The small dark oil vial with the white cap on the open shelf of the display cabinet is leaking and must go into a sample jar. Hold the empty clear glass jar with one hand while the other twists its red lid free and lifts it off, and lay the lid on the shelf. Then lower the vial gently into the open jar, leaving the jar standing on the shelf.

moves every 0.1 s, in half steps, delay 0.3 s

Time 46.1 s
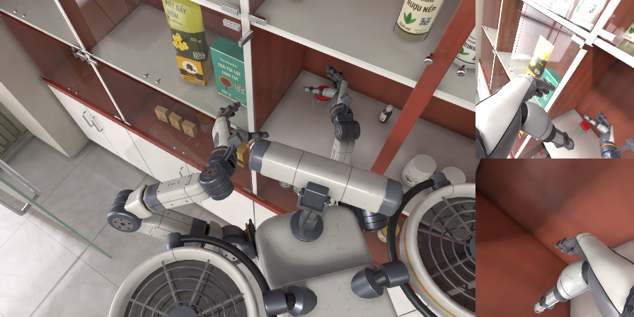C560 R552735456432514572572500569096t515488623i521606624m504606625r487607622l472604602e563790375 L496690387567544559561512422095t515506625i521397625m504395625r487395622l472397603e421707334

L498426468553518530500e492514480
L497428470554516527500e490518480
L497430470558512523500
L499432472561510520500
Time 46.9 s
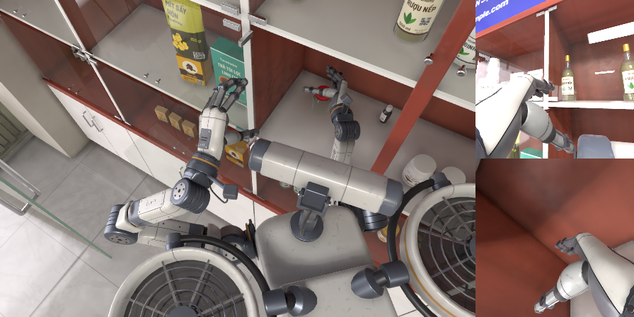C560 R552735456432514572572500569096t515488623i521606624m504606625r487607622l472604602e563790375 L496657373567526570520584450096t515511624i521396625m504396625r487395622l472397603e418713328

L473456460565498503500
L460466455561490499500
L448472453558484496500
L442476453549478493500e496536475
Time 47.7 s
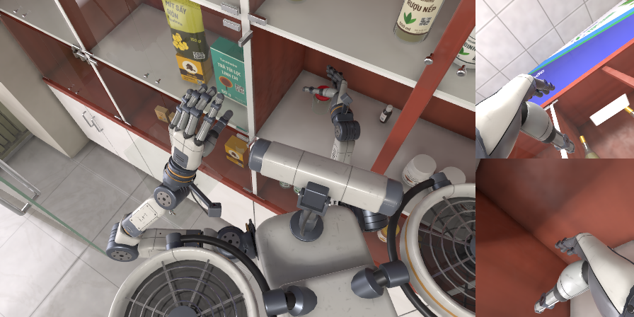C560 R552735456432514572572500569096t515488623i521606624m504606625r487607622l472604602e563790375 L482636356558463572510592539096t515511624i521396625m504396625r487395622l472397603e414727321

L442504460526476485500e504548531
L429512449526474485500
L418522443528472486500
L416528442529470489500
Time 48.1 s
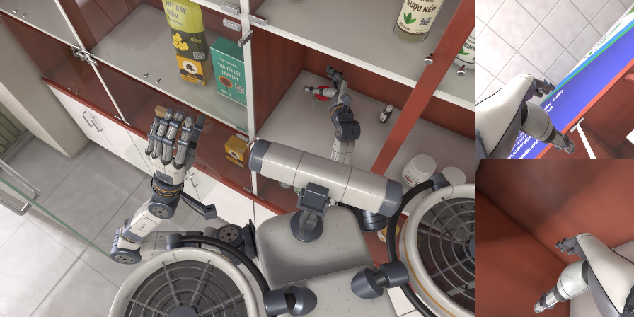C560 R552735456432514572572500569096t515488623i521606624m504606625r487607622l472604602e563790376 L470633347541442570509579560096t515511624i521396625m504396625r487395622l472397603e414735323

L417536441530474497500
L421546440532478506500
L422560451527480509500
L422570470518482508500
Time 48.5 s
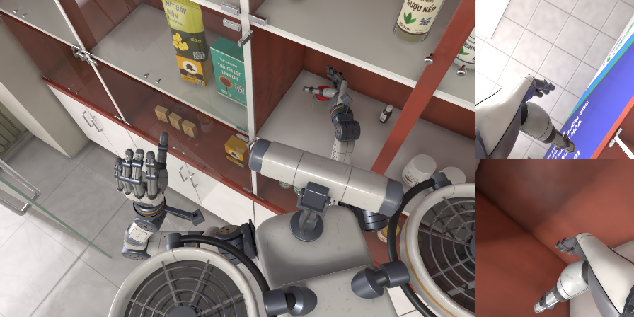C560 R552735456432514572572500569096t515488623i521606624m504606625r487607622l472604602e563790375 L452637335520425563501565576096t515511624i521396625m504396625r487395622l472397603e417750327

L425576496506484506500
L430580521493486502500e540562469
L437588532482488498500e546562458
Rt500501500i500499500m500499500r500499500l500499500 L449592532476490496500
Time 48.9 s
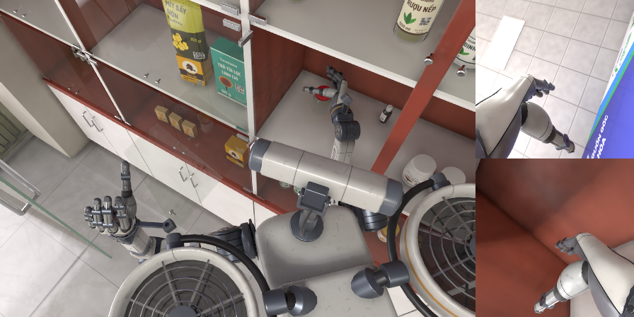C560 R552735456432514572572500569096t515488623i521606624m504606625r487607622l472604602e563790375 L435650325515415551485549586096t515511624i521396625m504396625r487395622l472397603e423767325

R492500499501502504500t500505501i500495501m500495500r500495500l500497502e495502496 L456594530472490495500
R477502499500508513500i500494501e489504490 L460596525471492492500
R458506499497512522500t500504501m500495500r500495500e482506484 L463598523470494488500
R445508501497514528500t500506501i500497500m500499500l500497501e472504482 L463602522470496484500
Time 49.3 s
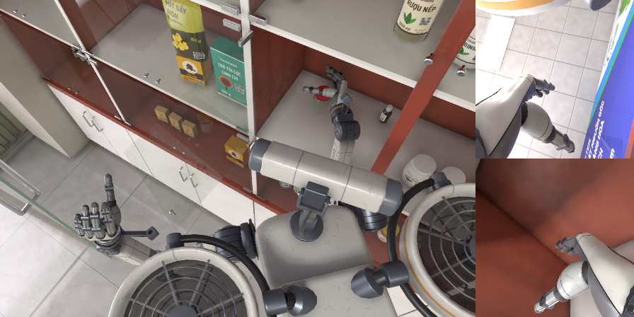C560 R552735456432514572572500569096t515488623i521605624m504606625r487606622l472604602e563790375 L421670330509421561477558578096t515511624i521396625m504396625r487395622l472397603e434781317

R441508499497516533500t500501500i500499500m500498500e467502485 L468602521470498482500
R444508498495516534500i500501500e469498492 L472602520472500482500
R450504498494514532500t500498500e472492501 L477594518477502482500
R462500500494510525500e480488508 L485574514482502484500
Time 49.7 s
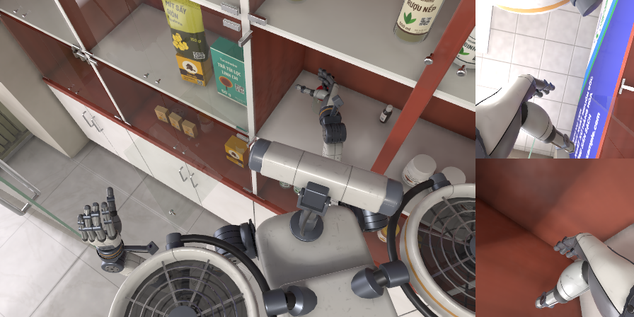C560 R545735457436505577577512563090t515494624i521599625m504601625r488600622l472600604e559791372 L412692336499436577480576562096t515511624i521396625m504396625r487395622l472397603e447789304

R477500501494506517500e491490509 L491546509489502490500
L497518503
L500504500498500499500
L500500500
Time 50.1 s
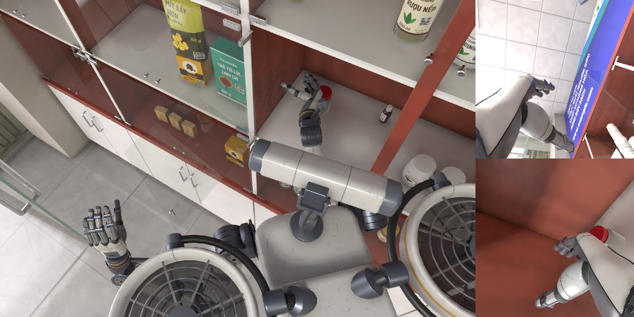C560 R534736456445495583578532554091t515494624i521600625m504599625r488600622l472599605e553790372 L407713339491451587492587549096t515511624i521396625m504396625r487395622l472397603e459793297

Ri500499500m500499500r500499500l501497502
R494498498497502503500t500504500i500495500m500495500r500495500e496494507 L498512499495500496500
R488496498492508510500i500495500l500497502e491486516 L497532497489502490500
R484494499487514515500t500504500e486474529 L495556496484506484500
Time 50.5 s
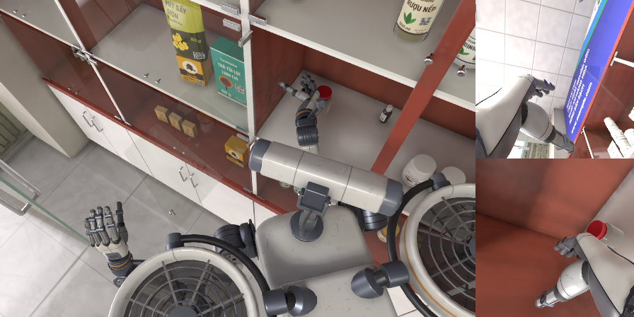C560 R533736456446495584578535552090t515494625i521600625m504599625r488600622l472599605e553789373 L407715340491453588494588547096t515511624i521396625m504396625r487395622l472397603e461793296

R485490499479518518500t500502500i500499500e483462545 L493574496480508478500
R493484502473520516500t500510501i500494501m500497500e484448556 L492586497477510475500
R504482506471520511500t500502500i500498500m500499500e491440560 L494588498478512476500
R517486512470518507500t500507500i500496500m500497500e499438559 L496590501479512474500
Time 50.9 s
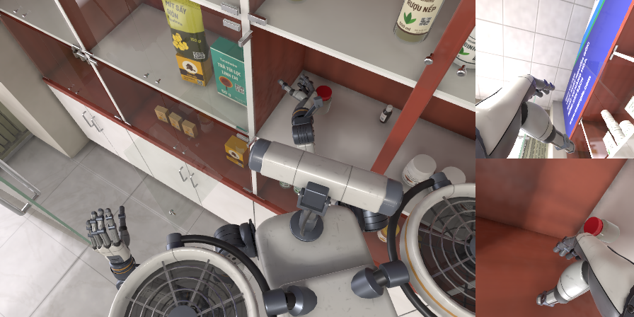C560 R531735456451496587578543546081t515498625i521594625m504595625r488595622l472596607e551787376 L406722339490460591500591541096t515511624i521396625m504396625r487395622l472397603e465792292

R528492518468516502500t500495499i500504499m500501500e507440555 L497590501479512474500
R535496520468514496500e503446543 L499590502478514476500
R540500524470512490500m500502500e486456523 L501590503479514474500
R542504527473508487500i500501500e472464508 L503588505481514475500
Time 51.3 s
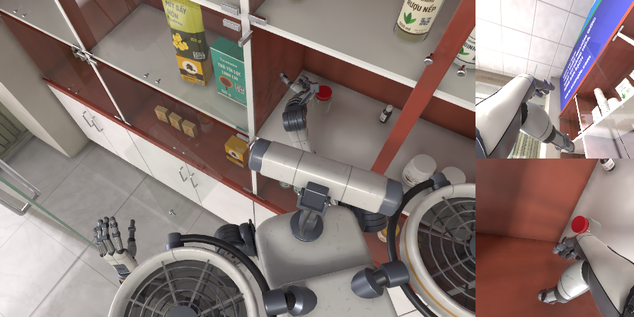C560 R533733458464511593578557524073t515504625i521591626m504593625r488595622l472596607e549775388 L405742339491476597521594525096t515511624i521396625m504396625r487395622l472397603e474790284

R542508527471506486500e471466505 L506588506480516477500
R543510523471504486500e474462508 L510588508480516477500
R545508517468502487500e478462508 L512588508482516477500
R545506511468502487500e480458508 L515588511482518477500
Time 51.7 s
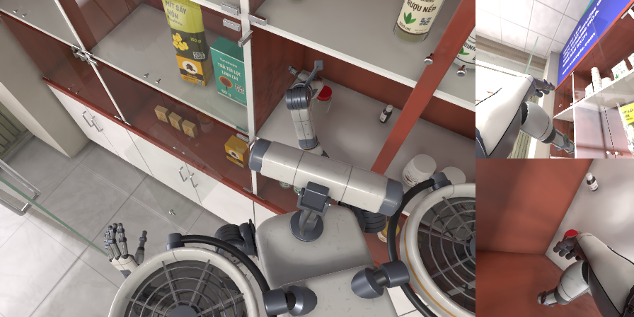C560 R541734463474534590583556503080t515499624i521595625m504594625r488595622l472596607e547764394 L406763340498492600541591508096t515511624i521396625m504396625r487395622l472397603e477786279

R542508508468502489500e481456506 L520588515480518477500
R541510503467502491500e485454508 L524588516480516477500
R542512499467500491500e491458508 L526586517482514479500
R541514497467500491500e496462507 L532584519482514479500
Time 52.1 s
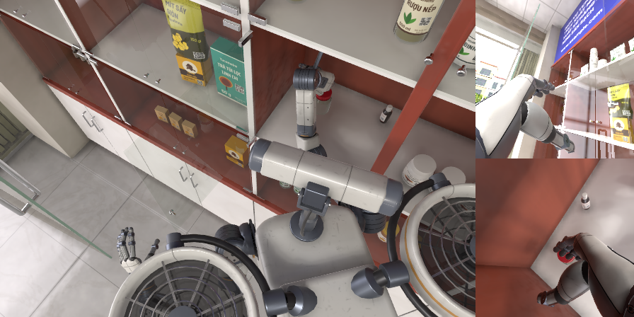C560 R551736466479557580588546490080t515499624i521594625m504594625r488595622l472596607e542756396 L410783341511504599557582491096t515511624i521396625m504396625r487395622l472397603e476785276

R539516496467500491500e499462508 L539582523480514478500
R537518491467500491500e498466506 L546572532479516480500
R535520489467500491500e503472505 L556560542483518482500
R534520486467500491500e503472505 L568544548486520485500
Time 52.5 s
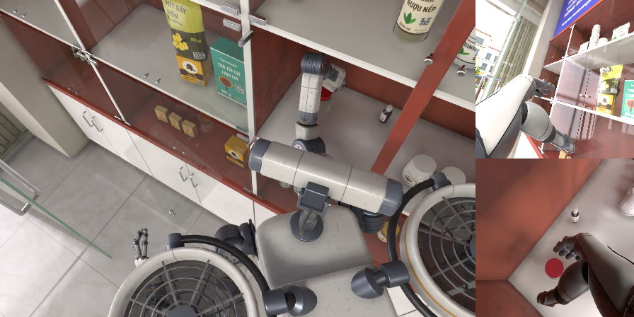C560 R560740466484576563591537479080t515499624i521594625m504594625r488595622l472596607e540746397 L417802345524514596568569473096t515511624i521396625m504396625r487395622l472397603e475784276

R535522484467502491500e506476506 L577530555487522487500
R532522481467502491500e507480504 L580520556489524488500
R532522479465502491500e509478505 L583514555489522488500e492486491
R532522479465500491500e509480505 L587508554489520488500e482482484
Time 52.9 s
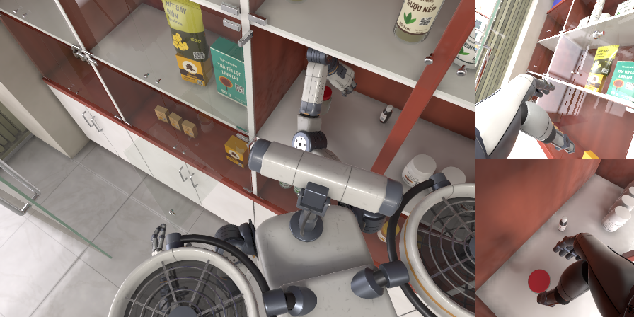C560 R568745463489590542593525472080t515499624i521594625m504594625r488595622l472596607e540740399 L430816353539521590572554456096t515511624i521396625m504396625r487395622l472397603e475785277

R530522478467500491500e509486505 L589506551490518486500e484486484
R528520480471500492500e509490505 L590500551490516486500e494492492
R522514484477500494500e509494505 L589494551489514488500e503498497
R514510490485502495500e506498502 L590486551489512490500e506500500
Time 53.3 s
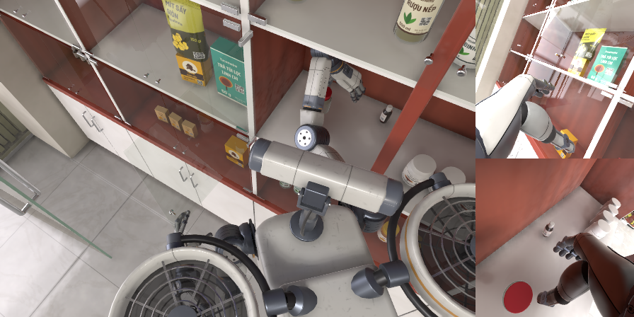C560 R575750457495598518594511467080t515499624i521594625m504594625r488595622l472596607e542735400 L448819365555524580568544441096t515511624i521396625m504396625r487395622l472397603e475783275

L592480554490510492500
R501500498500500500500 L588474552490508492500
L586468552491506495500
L589462551493504496500
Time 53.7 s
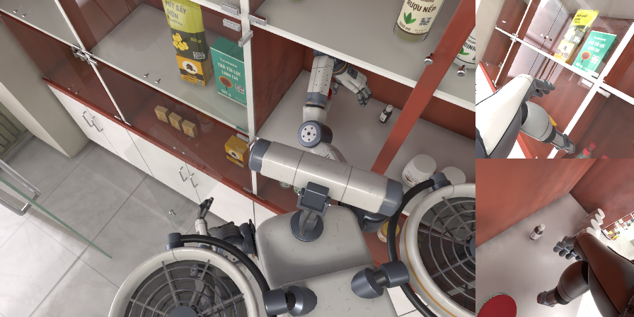C560 R580753453500600500594500466080t515499624i521594625m504594625r488595622l472596607e544733401 L469818376566524572564533431096t515511624i521396625m504396625r487395622l472397603e474782274

L588458546493504496500
L587450544496506494500
L583444540499508496500
L576440538504512495500
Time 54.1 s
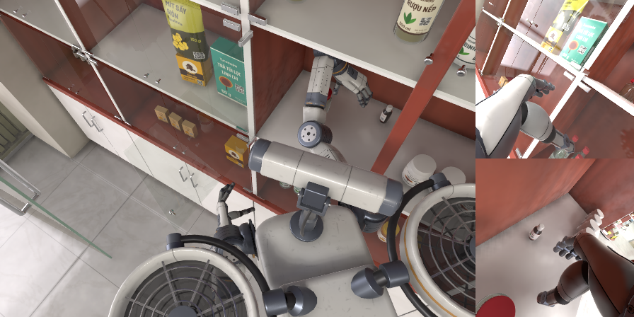C560 R580753453500600500594500466080t515499624i521594625m504594625r488595622l472596607e543733401 L488811387570525567562525426096t515511624i521396625m504396625r487395622l472397603e474784276

L570432538506516494500
L561428539509516492500
L556426542513518492500
L554434554511514491500e468528603
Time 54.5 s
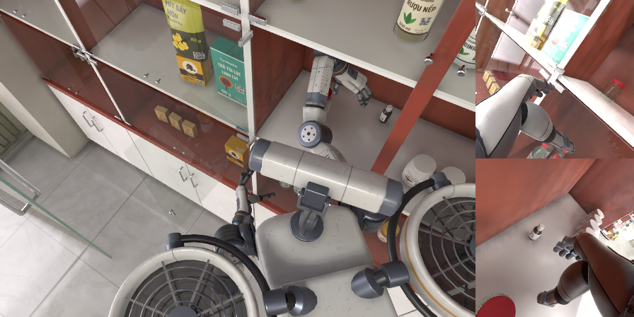C560 R580753453500600500594500466080t515499624i521594625m504594625r488595622l472596607e543733401 L507799397575522562558522422096t515511624i521396625m504396625r487395622l472397603e469788283

L551448568503508491500e484528617
L551462582494502492500
L550478590487496496500
L550486597484492499500
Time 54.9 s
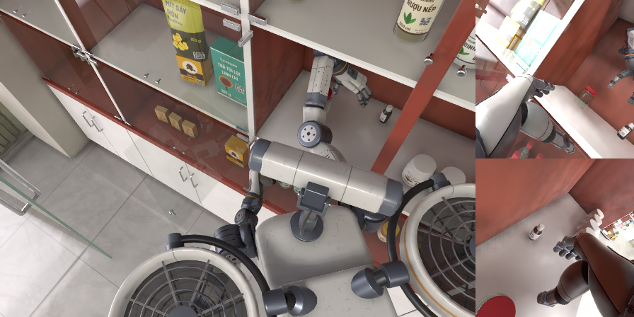C560 R580753453500600500594500466080t515499624i521594625m504594625r488595622l472596607e543733401 L520783406583513554550525417096t515511624i521396625m504396625r487395622l472397603e460795302

L549490594483490501500e549496611
L550490597483492501500e549484611
L547492598485496501500e549474605
L549490601485500499500e549466601
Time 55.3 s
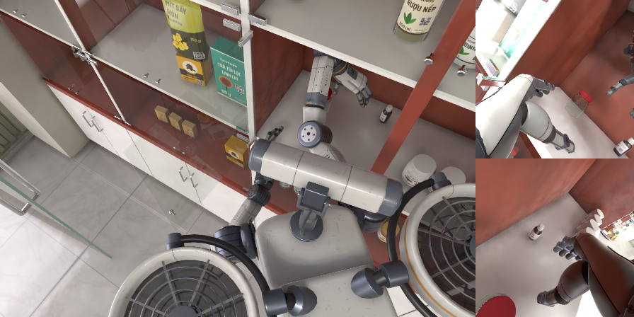C560 R580753453500600500594500466080t515499624i521594625m504594625r488595622l472596607e543733401 L530778425583514555552518417096t515511624i521396625m504396625r487395622l472397603e465799328

L548486596484502497500e542454596
R500500500 L546484585486504497500e525444590
L537484567488504498500e509438581
L522490541492502499500e501454553
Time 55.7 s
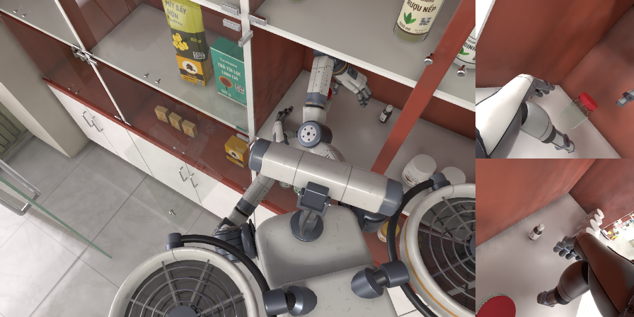C560 R580753453500600500594500466080t515499624i521594625m504594625r488595622l472596607e543734401 L541776446581521555555509417096t515511624i521396625m504396625r487395622l472397603e475793351

L509494518
L501500503498500499500
hold
hold
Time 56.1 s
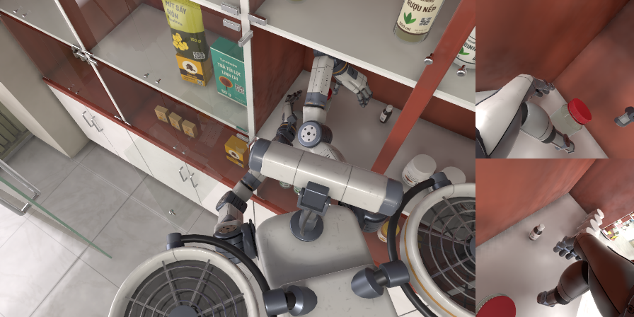C560 R580753453500600500594500466080t515499624i521594625m504594625r488595622l472596607e543733401 L549773460583524551552501415096t515511624i521396625m504396625r487395622l472397603e478782368

L510506508
L524514516e519488513
L539522523499498497500e527478522
L547528528t500498500i500501500m500501500r500501500e535472527
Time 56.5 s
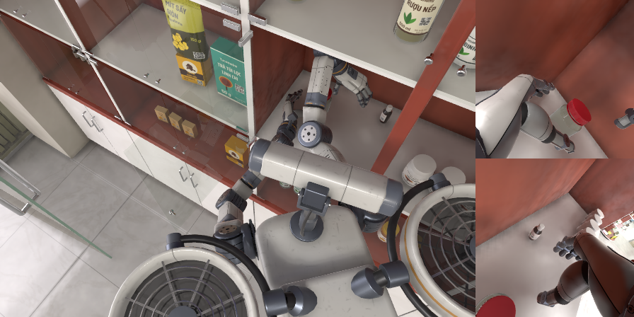C560 R580753453500600500594500466080t515499624i521594625m504594625r488595622l472596607e543733401 L549773461583524551552500415096t515511624i521396625m504396625r487395622l472397603e478781368

L547528530t500494501i500505501m500505500r500505500l500502501e540470524
L538522525i500505500r500505500e540470520
L532516519i500501500m500501500r500504500l500504502e534474513
L522510511t500492501i500503500m500501500e526482511
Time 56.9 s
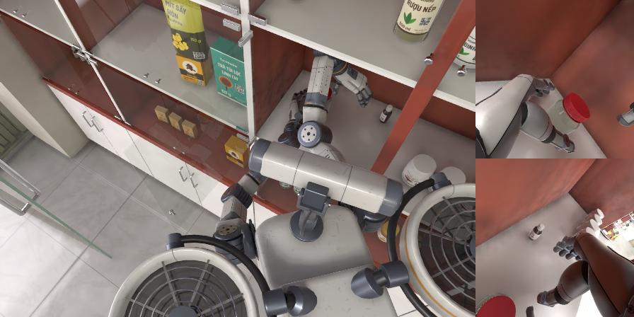C560 R580753453500600500594500466080t515499624i521594625m504594625r488595622l472596607e543734401 L557777465583524551553500415096t515510624i521397625m504396625r487395622l472397603e484777372

L512506508t500499500i500501500m500502500e515488505
Lt500501500i500501500
hold
Lt500500499i500501500m500501500r500501500l500497499
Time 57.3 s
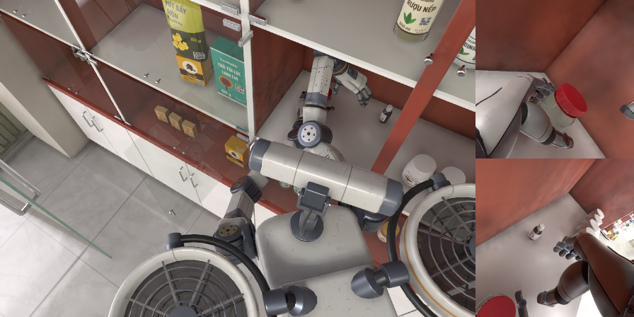C560 R580753453500600500594500466080t515499624i521594625m504594625r488595622l472596607e543733401 L564781470583524551553500415088t515503625i521401625m504400625r488401622l472401605e491772375

Lt500496500i500505500m500505500r500505500l500499500
Lt500496500r500505500
Lt500495500i500504500m500505500r500505500l500502501
Lt500495500i500504500m500505500r500505500l500504502
Lt500496500i500504500m500505500r500505500l500504502
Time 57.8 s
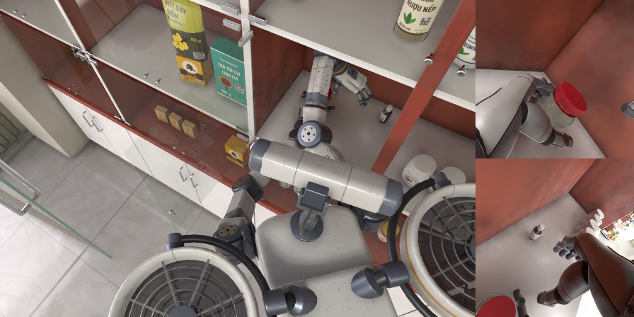C560 R580753453500600500594500466080t515499624i521594625m504594625r488595622l472596607e543733401 L564781470582524551553500415084t515502624i521404626m504403625r488403622l472399604e492771376

Lt500495500i500504500m500505500r500505500l500505502
Li500504500m500505500r500505500
Lt500496500i500504500m500505500r500505500l500504501
Lt500496500i500504500m500505500r500505500l500509501
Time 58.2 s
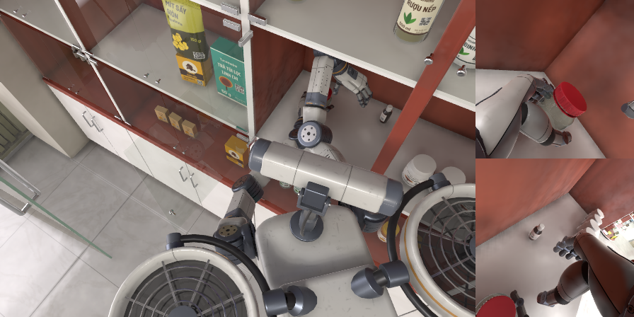C560 R580753453500600500594500466080t515499624i521594625m504594625r488595622l472596607e543733401 L564781470582524551553500415072t515497624i521410626m504410625r488409621l472404607e492771376

Lt500496500i500504500m500505500r500505500
Lt500501500i500505500m499500500r499500500l500507501
Li500505500m500499500r500499500l500506500
Lt500499500i501500500m500501500r500501500l500504500
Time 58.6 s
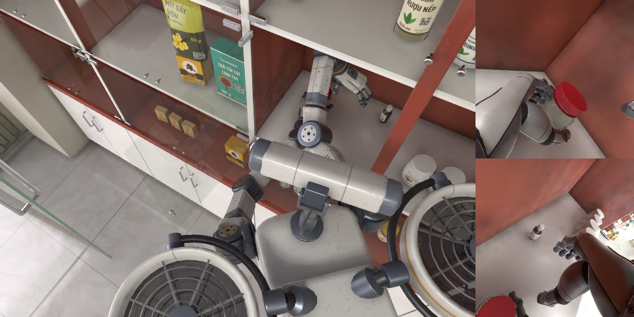C560 R580753453500600500594500466080t515499624i521594625m504594625r488595622l472596607e543733401 L564781470582524551553500415063t515493624i521415625m504415625r488414621l472409608e492771376

Lt500483499i500506499m500505499
Lt501469496i500512499m500509499r500504500l500501500
Lt502462492i499518497m500510498r500505500l501503500
L500500500t502465493r500506500
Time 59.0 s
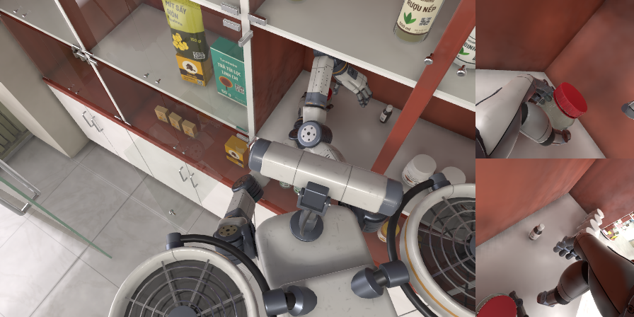C560 R580753453500600500594500466080t515499624i521594625m504594625r488595622l472596607e543733401 L564781470582524551553500415062t515494624i521419626m504416625r487415622l472420609e492771376

Lt501464492i499522496m501514497l501504500
hold
Lr501506499
Lt500464492m500513498l501504500
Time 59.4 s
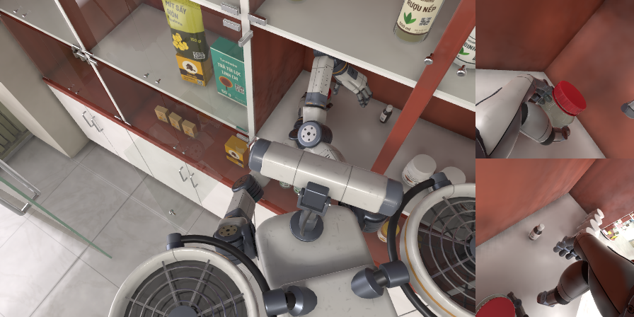C560 R580753453500600500594500466080t515499624i521594625m504594625r488595622l472596607e543733401 L564781470582524551553500415056t517489624i521418625m504417625r487416622l472420609e492771376

L504492499500502500500
L509480499500506500500e487480515
L517478499500514500500e484468524
L523488499500522500500e488462523
L528496497500528500500t499464492l501504500e496464520
L529498495500530500500
